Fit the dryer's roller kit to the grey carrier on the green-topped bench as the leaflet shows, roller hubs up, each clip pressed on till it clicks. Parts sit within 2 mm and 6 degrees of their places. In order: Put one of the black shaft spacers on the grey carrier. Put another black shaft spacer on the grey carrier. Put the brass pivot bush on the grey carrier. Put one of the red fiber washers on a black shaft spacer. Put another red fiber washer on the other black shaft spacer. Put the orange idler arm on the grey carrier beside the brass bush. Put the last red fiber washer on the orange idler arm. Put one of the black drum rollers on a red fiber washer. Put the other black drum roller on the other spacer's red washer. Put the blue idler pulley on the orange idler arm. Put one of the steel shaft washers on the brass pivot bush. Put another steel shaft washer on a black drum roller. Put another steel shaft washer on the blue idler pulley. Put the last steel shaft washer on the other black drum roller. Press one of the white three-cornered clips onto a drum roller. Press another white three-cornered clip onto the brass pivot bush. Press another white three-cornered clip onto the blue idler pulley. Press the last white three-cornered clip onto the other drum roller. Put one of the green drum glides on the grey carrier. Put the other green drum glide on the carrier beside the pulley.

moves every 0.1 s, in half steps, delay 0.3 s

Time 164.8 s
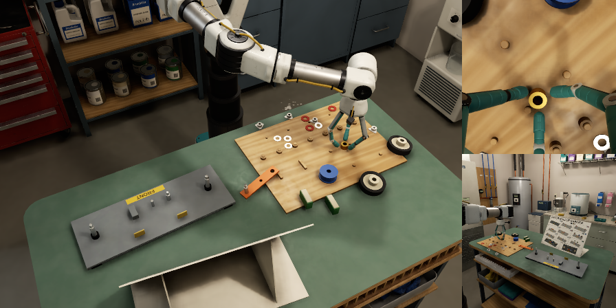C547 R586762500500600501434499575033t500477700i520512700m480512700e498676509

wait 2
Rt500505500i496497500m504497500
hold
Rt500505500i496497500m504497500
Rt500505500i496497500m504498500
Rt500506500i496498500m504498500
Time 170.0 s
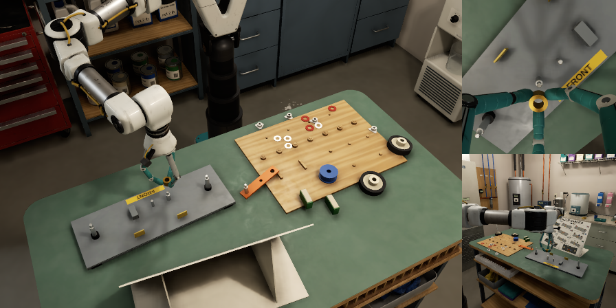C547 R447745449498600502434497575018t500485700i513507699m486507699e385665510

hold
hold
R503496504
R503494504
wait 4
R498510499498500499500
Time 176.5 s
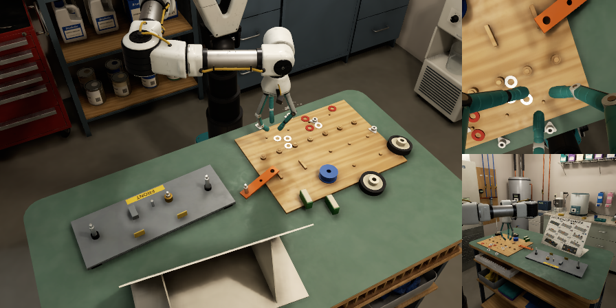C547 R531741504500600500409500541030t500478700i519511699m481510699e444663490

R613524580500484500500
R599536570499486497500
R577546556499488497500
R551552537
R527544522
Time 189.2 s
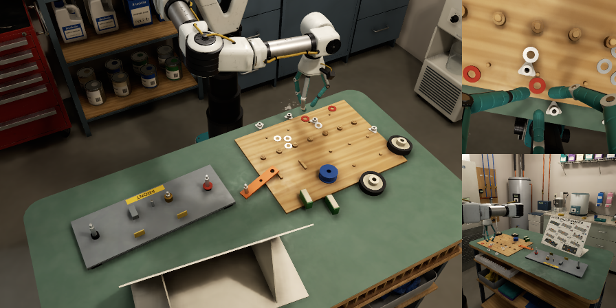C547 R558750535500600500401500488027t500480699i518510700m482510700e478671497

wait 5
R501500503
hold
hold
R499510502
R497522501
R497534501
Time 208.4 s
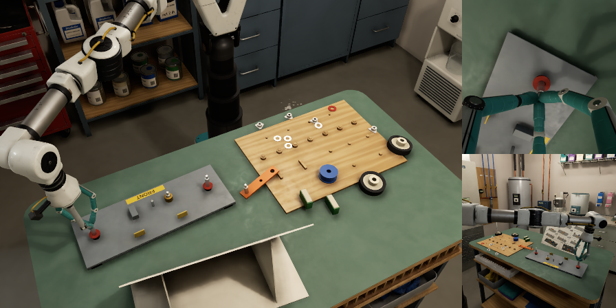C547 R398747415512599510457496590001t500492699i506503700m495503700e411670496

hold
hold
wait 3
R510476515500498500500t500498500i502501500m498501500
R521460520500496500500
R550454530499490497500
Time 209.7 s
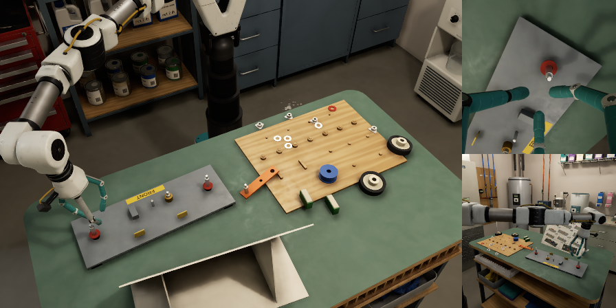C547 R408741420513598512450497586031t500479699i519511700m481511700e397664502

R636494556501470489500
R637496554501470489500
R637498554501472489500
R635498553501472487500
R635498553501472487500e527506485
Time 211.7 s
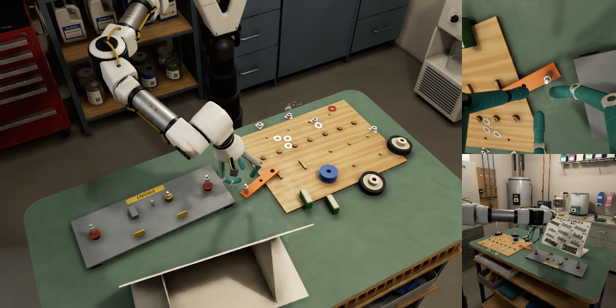C547 R504746455527593525408517535031t500478699i519511700m481511700e415670495

hold
R501498503
hold
R499498502
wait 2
Rt500502501i503502500m502499501
hold
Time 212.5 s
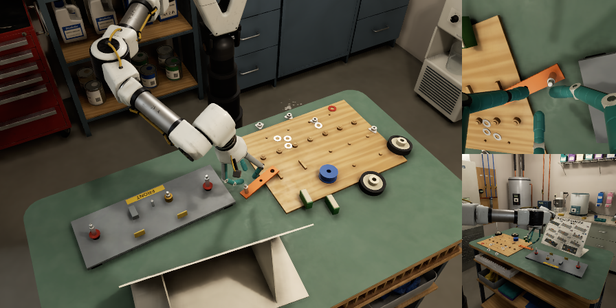C547 R505747455527593524408518534031t500478699i519511700m481511700e416671495

Rt500502501i503502500
Rt500503500i503502500m503498500
Rt500504500i504502500m504498500
Rt500504500m504498500
Rt500504500i503501500m504498500
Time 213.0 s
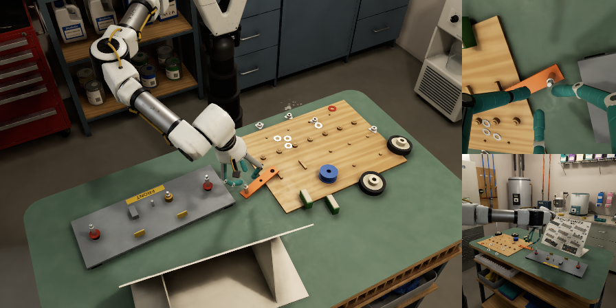C547 R504747455527593524408518534030t500481701i522513700m483510701e416671495

Rt500504500i502501500m504497500
Rt500505499m504497499
Rt500505499m504497499
hold
hold
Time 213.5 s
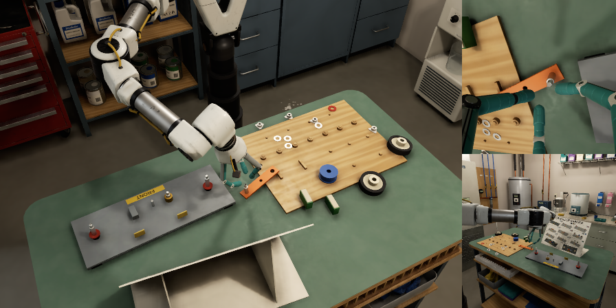C547 R504747455527593524408518534024t500487700i527515700m489506701e416671495

hold
R500514500
R499530497
R499546497498500499500
R502554501
R503558504
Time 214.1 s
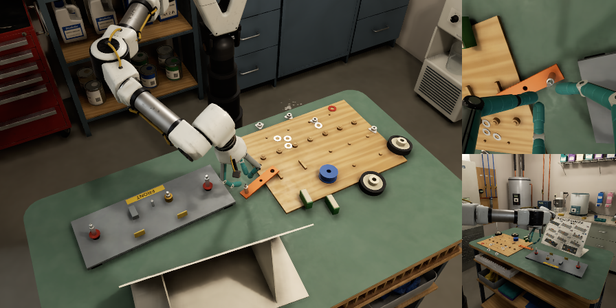C547 R505748455527593524408518534019t500492699i527515700m492504700e416671495

R505558507
R505546507
R503532506
R503516504
hold
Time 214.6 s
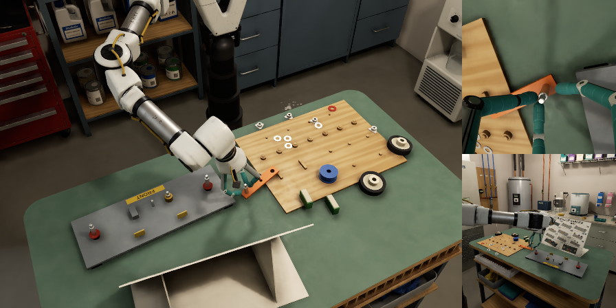C547 R505759455528593524408518534019t500491699i527515700m492504700e418677495

hold
hold
Rt500503500i497498500m503499500
Rt500501500i495497500m505498500
Rt500499500m505498500
Rt500502499i498499499m502499499
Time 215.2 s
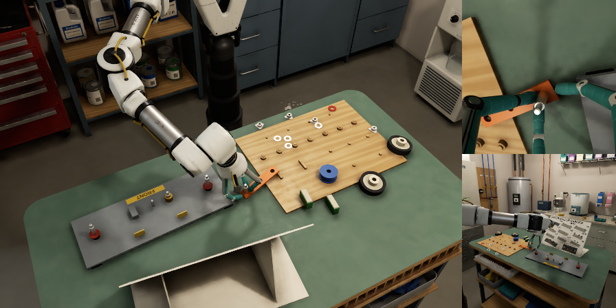C547 R505763455528593524408519534019t500492699i527515700m493504700e418678495

Rt500509497i491495497m509495495
Rt500515494i483490494m516491491
Rt500512496i485492496m514492493
Rt500512496m515491493
Rt500511496i488493497m514491493
hold
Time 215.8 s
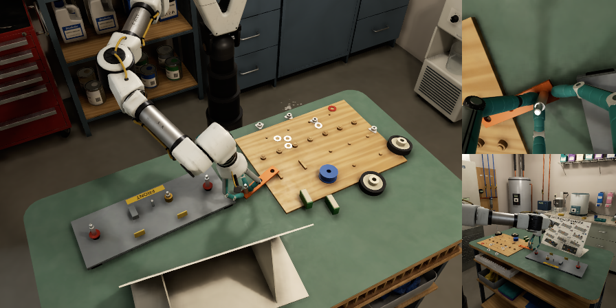C547 R505763455527593524408519534011t500494699i522512698m496503699e418678495

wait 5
Ri488494498m513491494
hold
hold
R501476503t500513495i485493496m515489492
R498450504t500515494i483492495m517488491
R490414501499502502500t500513495i484493496m515491493
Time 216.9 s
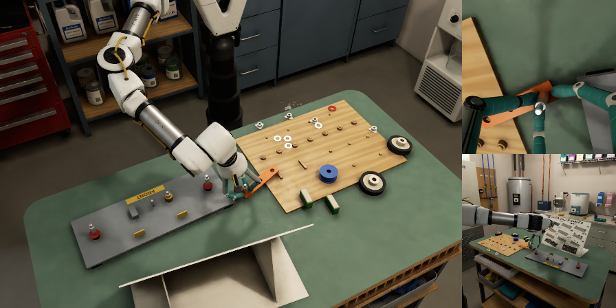C547 R505763455527593523408518534011t500494699i522513699m496503699e418678495

R475392500498506504500t500514494i482491494m517490491
R444386494498508504500t500515493i480489493m519488490
R413398489498510504500t500515494i481489494
R383422484497510505500t500514494
R366444482497510505500e416468532
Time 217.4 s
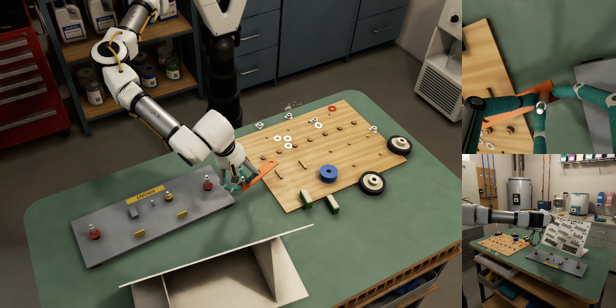C547 R503751454527594522408518536010t500495698i522514699m497503699e416673495

R358466479497510505500
R354480479499510506500
R352490478499510506500
R352494478497510505500
R350496477497510505500
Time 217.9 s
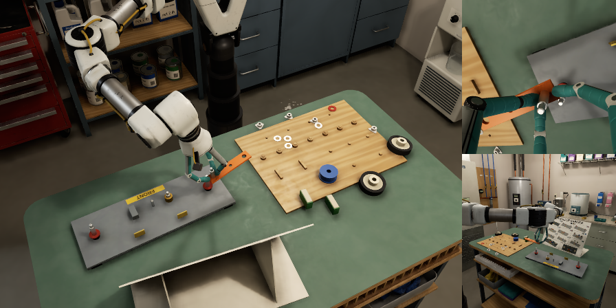C547 R476738450525595518411515542010t500496698i522513699m497503699e397665502

R350496477496510507500
R350498477496510507500
R354502479496510507500
R365508481497510505500
R379512484497510505500
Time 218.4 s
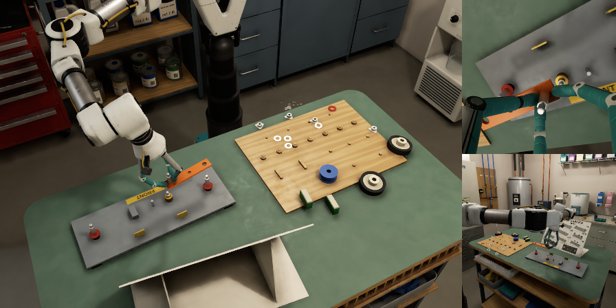C547 R446738444522596514413513548010t500496698i522513699m497503699e383664511

R406520488
R434524491
R461520497
hold
hold
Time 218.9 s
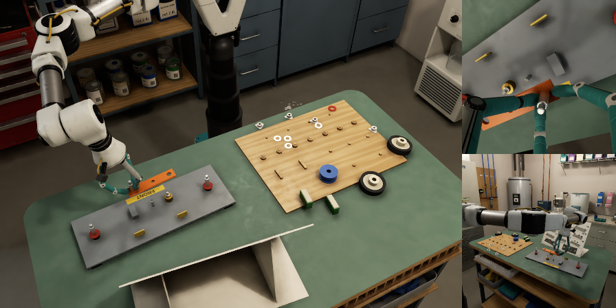C547 R423742441520597512416511553010t500496698i522513699m497503699e377665516

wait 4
R503494504
hold
hold
R512504491498500504500e516498488
R519514478497500505500e529500477
R523524474496500507500
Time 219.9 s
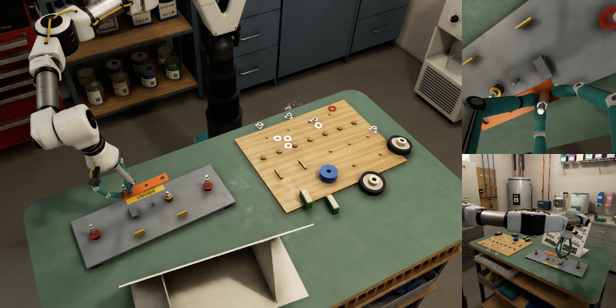C547 R421744440520597511416511553010t500496698i522513699m497503699e376666517

R519530478496500507500
R513528489497500505500
R506522497
R504518502
R501518503
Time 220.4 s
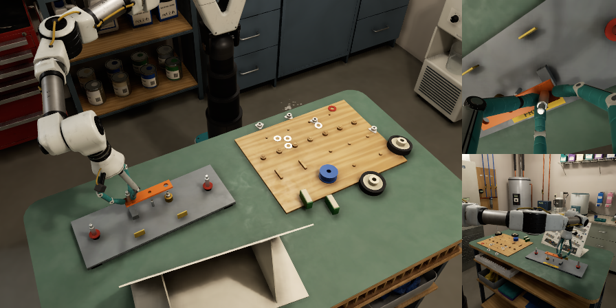C547 R423747436516598510415509553010t500496698i522513699m497503699e380666513

R501516503
R501516503
R501514503
R501512503
hold
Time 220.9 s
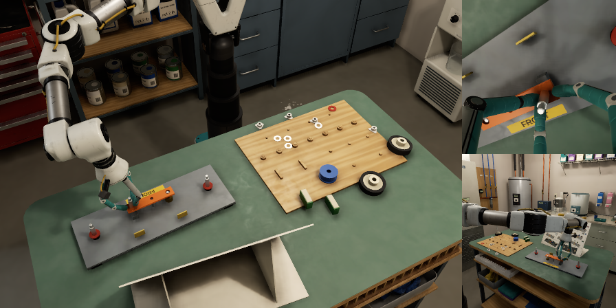C547 R424752435515598509415508552010t500496698i522513699m497503699e382667512

hold
R502496505
hold
hold
hold
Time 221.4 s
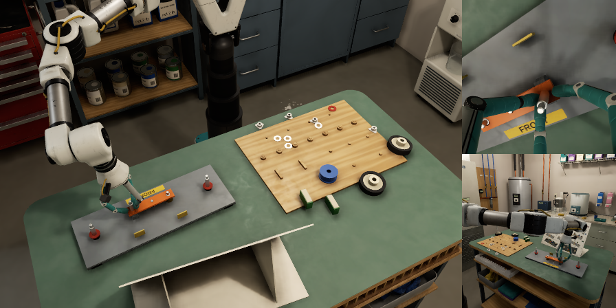C547 R424755435515598509415508552010t500496698i522513699m497503699e382668512

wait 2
R501496503t500507497i490495497m509494495
Rt500501500i500500501m500500501
Rt500499500i501500500m499500500
Rt500498500i502501500m499501500
Rt500498499m498500499
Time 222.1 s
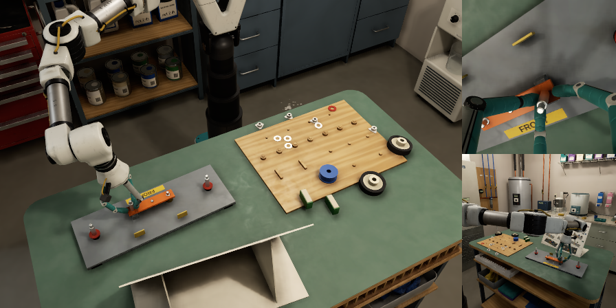C547 R424755435515598509415508552011t500495698i522513699m497504699e382668512

Rt500492500i505503500m493503500
Rt500484501i509505500m485507500
Rt500480501i513507500m482510500
Rt500483501i512507500m483509500
Ri507504500
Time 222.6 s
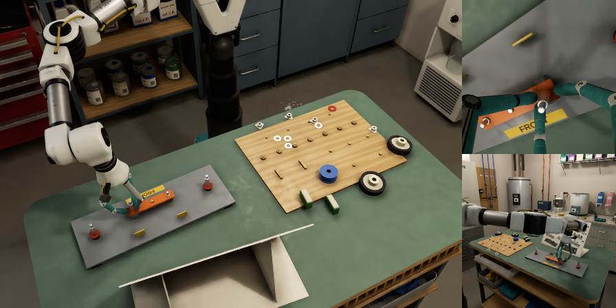C547 R424755435515598509415508553022t500489698i526516699m492506699e382668512

Ri501501500
Ri498499500m499500500
Rt500499500i496498500
Ri496497500
Ri496497500
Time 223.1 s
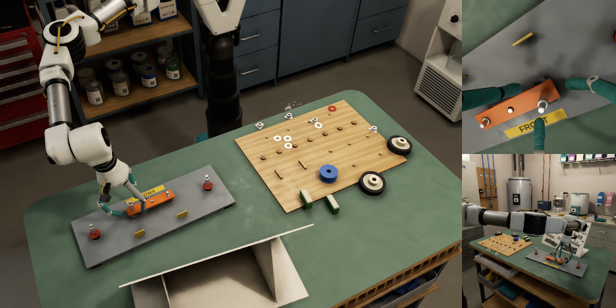C547 R424755435515598509415508553060t500468700i539523699m472517699e382668512

Ri496498500
Ri496498500
Ri496498500
R503496504i496497500
Ri497498500
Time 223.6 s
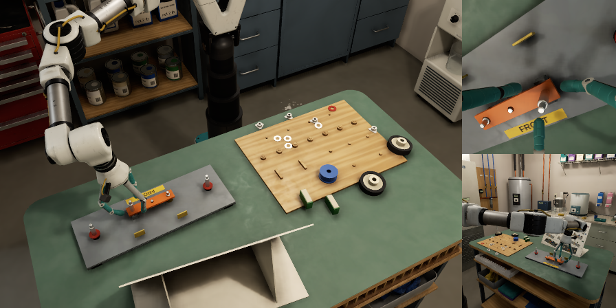C547 R424755435515598509415508552055t500468700i532519700m472516699e382668512

R503482504
R501462503
R510440510
R528424524499500502500
R557426542
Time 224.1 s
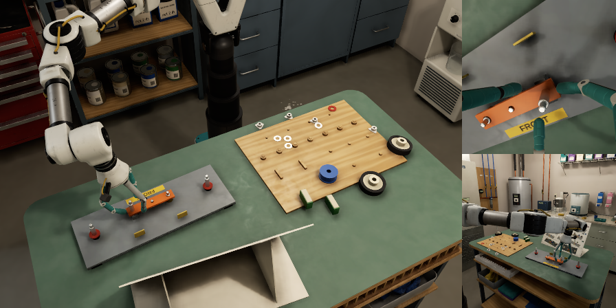C547 R424754435515598509415508552052t500468700i528516700m472516699e382668512

R586442563498500504500
R609462580
R620478589498500504500e497490501
R625486592
R625492592500500504500
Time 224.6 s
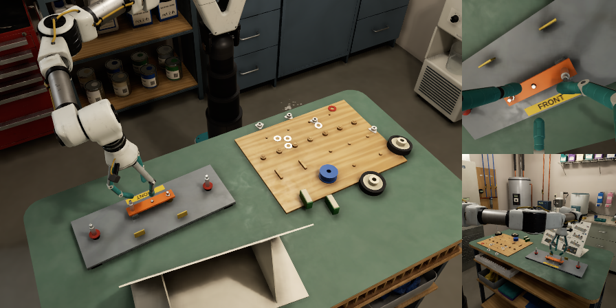C547 R433742442514599508415508552052t500468700i528516700m472516699e380664514

R626496594
R624498593501500503500
R626498594499500502500
R625498592499500502500
R627498592498500504500e555494462
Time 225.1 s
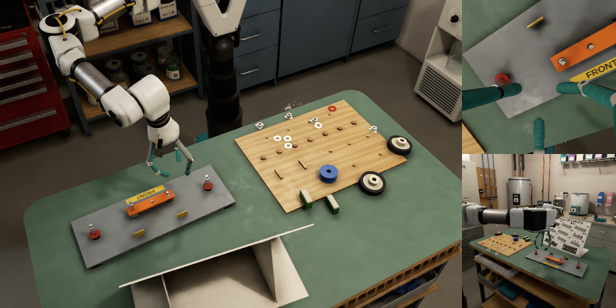C547 R460741460511599507415506552052t500468700i528516700m472516699e383663511

R625498592
R625496592498502504500
R624496593
R624498593498500504500
R624498593e598496458
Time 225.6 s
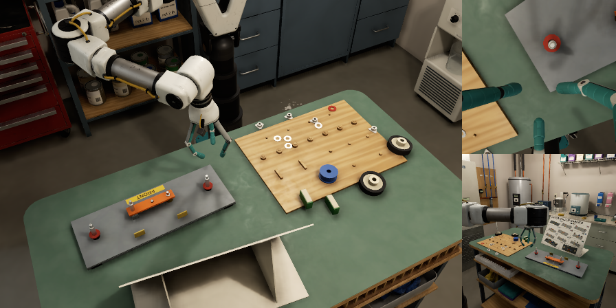C547 R484741478509599506415505553052t500468700i528516700m472516699e395662503

R626498594499500502500e611494460
R625496592499500502500
R625498592498500504500
R625498592
R625498592496502503500
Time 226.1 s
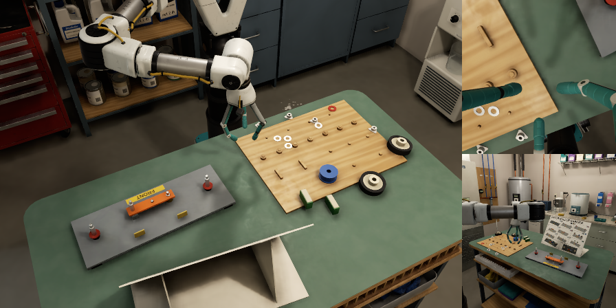C547 R507741493507600505415503553052t500468700i528516700m472516699e411661496

R624498593
R624498593496500503500e646496500
R626498594e646494509
R625496592498500504500
R625496592
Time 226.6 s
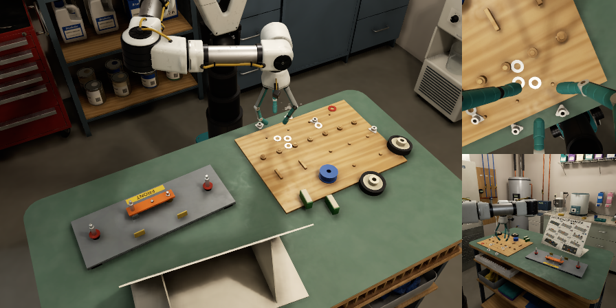C547 R534741513504600503415502553052t500468700i528516700m472516699e445661491

R624498593499502502500
R624500593497500501500
R624504593497500501500
R625512592496500503500
R617524587
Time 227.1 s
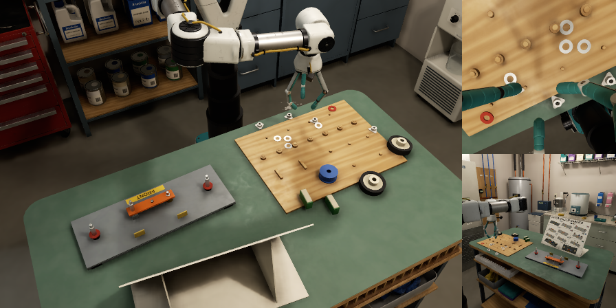C547 R559741530502600502416500554052t500468700i528516700m472516699e475660496

R602538576
R579548559
R551554540498500499500
R529544523
R514530512
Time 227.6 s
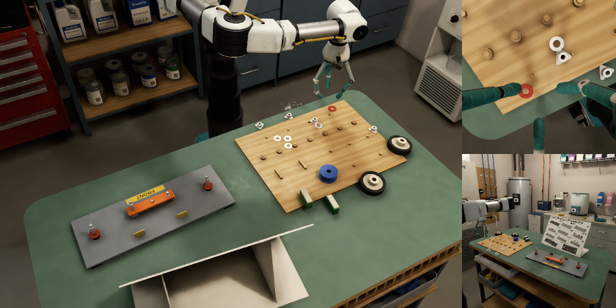C547 R579745544500600501416499554052t500468700i528516700m472516699e497662507

hold
hold
hold
hold
hold
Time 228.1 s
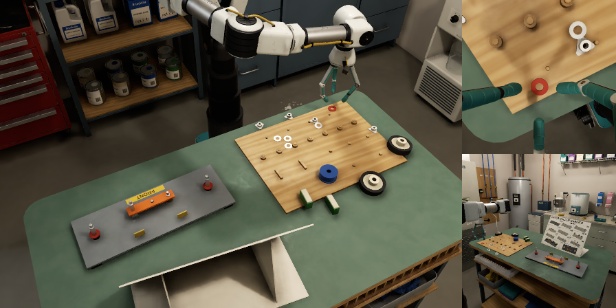C547 R584752548500600500416500554052t500468700i528516700m472516699e504667512

hold
R497498501
R497500501
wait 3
R498508504t500503500i497499500m502499500
R498518504t500509500i493496500m507496500
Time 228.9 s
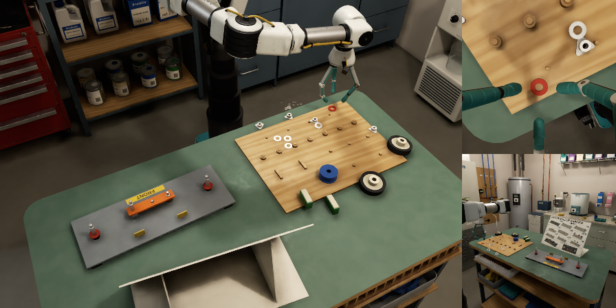C547 R584752548500600500416500554052t500468700i528516700m472516699e503667512

R496528503t500512500i489494500m510494500
R499532502t500503499i496498499m503498499
R499534502t500508498i489494497m510494498
R499536502t500502500i498499500m503499500
R499534502t500505499i495497499m505497499
R501528503t500498501i503501501m498501501
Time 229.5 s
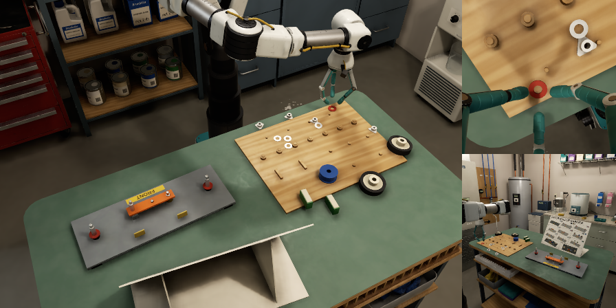C547 R584756548500600500416500554032t500478699i519511699m480511699e503669512

R501520503t500499501i502501501
R501514503
hold
hold
hold
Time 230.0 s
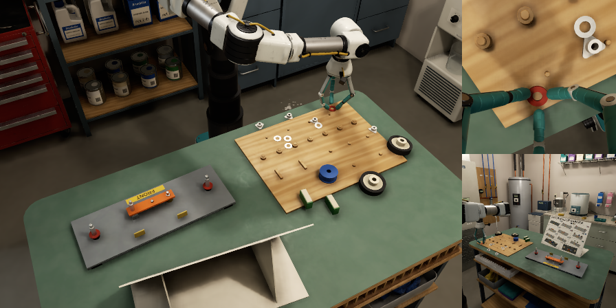C547 R584762548500600500416500554026t500480699i517510699m484510699e503673513

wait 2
Rt500505500i496498500m503498501
hold
Rt500505500m504498500
Rt500501500i501500500m505497500
Ri501500500m501499500
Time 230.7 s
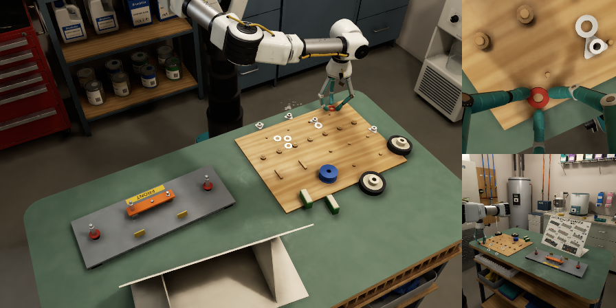C547 R584763548500600500416500554026t500481700i517510699m483510699e503673513

Rt500505498i494496498m506497498
Rt500509497i488493496m510494496
Rt500509497m510494496
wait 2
R499478502
R498452499
R491418495
R479396488
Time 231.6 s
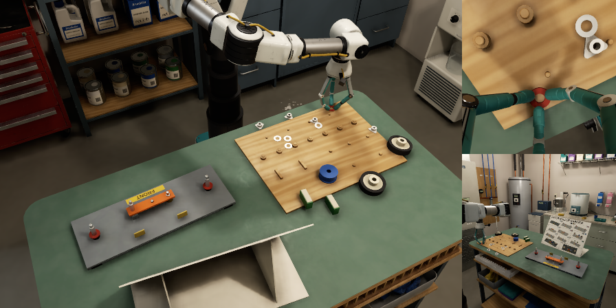C547 R584763548500600500416500554016t500487699i514508699m487507699e503673513

R453394470
R428402452
R402424433501502503500
R388446425
R379468420501500503500
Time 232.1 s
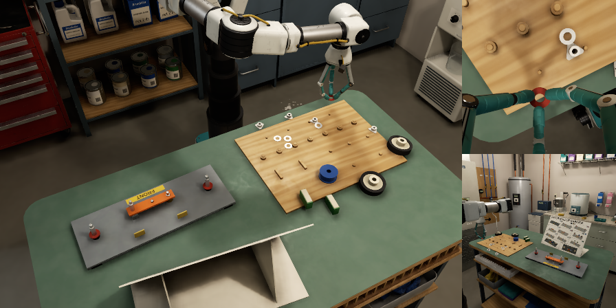C547 R578745544501600500416501554016t500487699i514508699m487507699e497663507

R376484418
R375492416
R375496416
R375498416e360494469
R377498417e359494478
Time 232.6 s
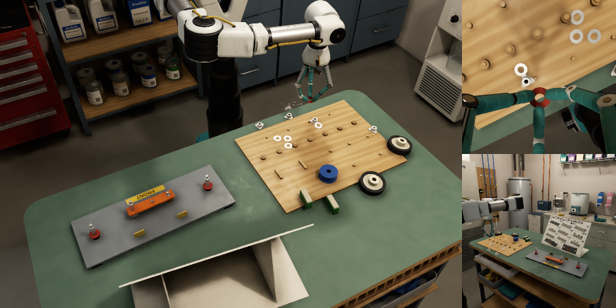C547 R557739530500600500416500554016t500487699i514508699m487507699e478659497

R377498417e357496486
R377498417e355500494
R374500417e359500503
R375498416
R377498417
